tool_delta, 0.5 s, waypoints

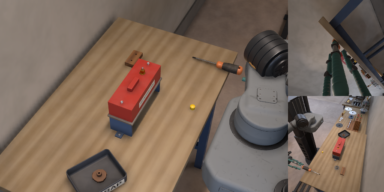R 398 1037 1061, -89 9 44, 8 100 -4, 46. Base. Camera 1059, 0 74 67, 100 0 0

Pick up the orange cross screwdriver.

R499502547503500500500 B500500500
